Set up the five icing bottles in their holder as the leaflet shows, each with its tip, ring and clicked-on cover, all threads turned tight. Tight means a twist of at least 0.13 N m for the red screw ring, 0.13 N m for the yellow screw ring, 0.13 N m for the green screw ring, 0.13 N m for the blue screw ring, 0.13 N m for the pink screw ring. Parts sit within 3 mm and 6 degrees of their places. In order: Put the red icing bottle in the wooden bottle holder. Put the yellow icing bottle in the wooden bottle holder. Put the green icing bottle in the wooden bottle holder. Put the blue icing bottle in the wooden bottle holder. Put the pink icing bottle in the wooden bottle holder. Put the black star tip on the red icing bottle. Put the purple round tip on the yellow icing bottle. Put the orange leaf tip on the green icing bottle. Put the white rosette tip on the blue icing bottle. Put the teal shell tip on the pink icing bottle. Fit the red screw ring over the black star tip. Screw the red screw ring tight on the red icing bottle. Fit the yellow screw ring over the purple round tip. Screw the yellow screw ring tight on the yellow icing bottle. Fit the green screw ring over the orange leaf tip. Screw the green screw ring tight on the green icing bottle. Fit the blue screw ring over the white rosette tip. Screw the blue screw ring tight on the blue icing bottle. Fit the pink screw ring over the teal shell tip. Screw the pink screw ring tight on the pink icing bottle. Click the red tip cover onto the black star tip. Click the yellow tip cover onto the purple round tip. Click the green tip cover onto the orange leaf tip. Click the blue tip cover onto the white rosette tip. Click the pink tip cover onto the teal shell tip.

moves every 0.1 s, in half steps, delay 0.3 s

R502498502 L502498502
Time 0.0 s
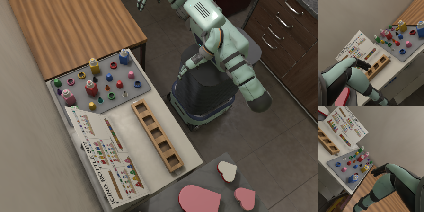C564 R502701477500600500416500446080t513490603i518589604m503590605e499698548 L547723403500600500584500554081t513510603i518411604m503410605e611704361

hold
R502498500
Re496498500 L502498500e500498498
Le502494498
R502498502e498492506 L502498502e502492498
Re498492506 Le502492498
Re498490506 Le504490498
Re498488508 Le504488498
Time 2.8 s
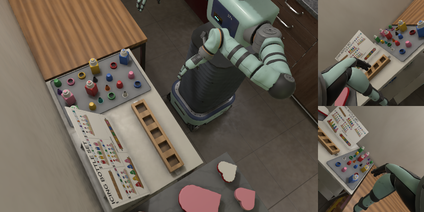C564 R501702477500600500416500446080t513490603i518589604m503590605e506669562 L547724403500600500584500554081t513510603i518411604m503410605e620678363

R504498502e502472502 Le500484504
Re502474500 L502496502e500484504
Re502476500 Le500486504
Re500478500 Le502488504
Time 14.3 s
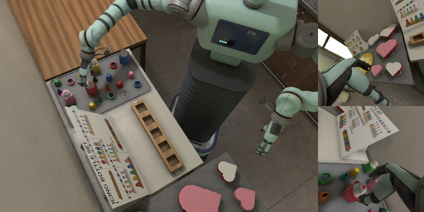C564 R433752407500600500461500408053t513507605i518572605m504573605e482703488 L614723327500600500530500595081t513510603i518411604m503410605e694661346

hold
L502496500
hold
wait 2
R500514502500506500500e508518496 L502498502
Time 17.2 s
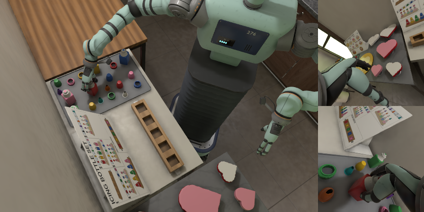C564 R432766407500600500457500410038t513514604i518565605m503566605e486711485 L614723327500600500530500595081t513510603i518411604m503410605e694660346

R565480448500510500500
R576490435500512500500
R582492431498514498500
R582492431498514498500e511548451
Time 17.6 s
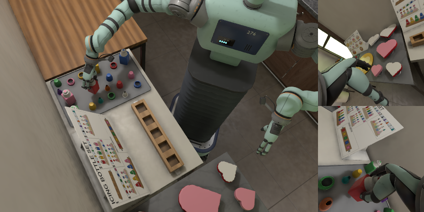C564 R438756403500600500454500411038t513514604i518564605m503565605e484708486 L614723327500600500530500595081t513510603i518411604m503410605e694660346

R582492431500512500500
R582492431500512500500
R582490433500512498500
R584490433500512498500
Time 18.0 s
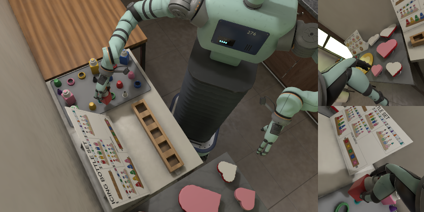C564 R455755387500600500445500416038t513514604i518564605m503565605e486717478 L614723327500600500530500595081t513510603i518411604m503410605e694660346

R582492431500514500500
R582492431498514500500
R582492433498512500500
R582492433500512500500
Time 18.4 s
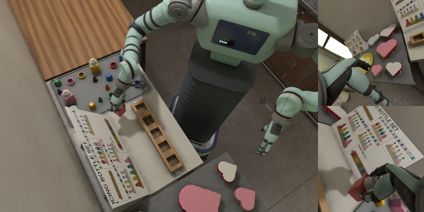C564 R473754372500600500437500422038t513514604i518564605m503565605e489727462 L614723327500600500530500595081t513510603i518411604m503410605e694660346

R582492433500514500500
R582492433500514500500
R582492433500512500500
R582494433500512500500e543492415
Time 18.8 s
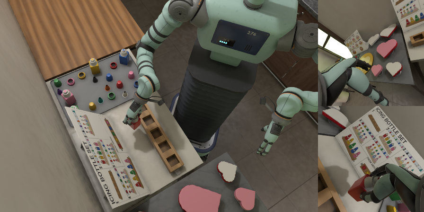C564 R491753356500600500429500429038t513514604i518564605m503565605e500736442 L614723327500600500530500595081t513510603i518411604m503410605e694660346

R582492433500512498500e517478415
R580492433498512498500e519472415
R578494433498514500500e539472419
R574494437498512500500e554474427
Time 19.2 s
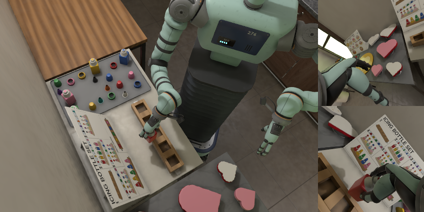C564 R509752340500600501422500437038t513514604i518564605m503565605e514738422 L615723327500600500530500595081t513510603i518411604m503410605e694660346

R569498446500510498500e552474439
R552510461500508498500
R529524478498504498500
R509524491
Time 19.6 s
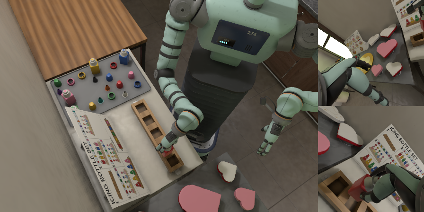C564 R526752325499600500416500445038t513513604i518564605m503565605e522732404 L614723327500600500530500595081t513510603i518411604m503410605e694660346

hold
hold
hold
hold
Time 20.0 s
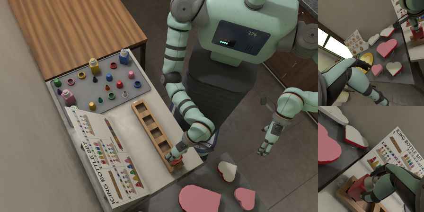C564 R535756318500600500414500449038t513513604i518564605m503565605e527729398 L615723327500600500530500595081t513510603i518411604m503410605e694660346

hold
hold
R496498504
hold
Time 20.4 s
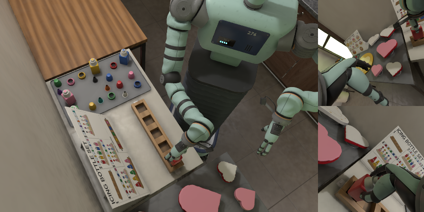C564 R534756318500600500414500448038t513513604i518564605m503565605e527729399 L615723327500600500530500595081t513510603i518411604m503410605e694660346

R496498504500502502500
hold
R500496502500500500500t500521495m500493499
hold
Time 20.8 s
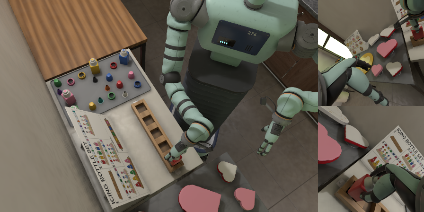C564 R534757318500600500414500448038t513513604i518564605m503565605e527729399 L615723327500600500530500595081t513510603i518411604m503410605e694660346

hold
hold
hold
hold
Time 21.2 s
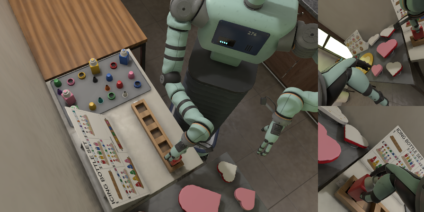C564 R534757318500600500414500449038t512514604i518564605m503565605e527729399 L615723327500600500530500595081t513510603i518411604m503410605e694660346

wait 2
R498498500500504500500
R496504500498506502500
R498516500498504502500t503521495
R498526502
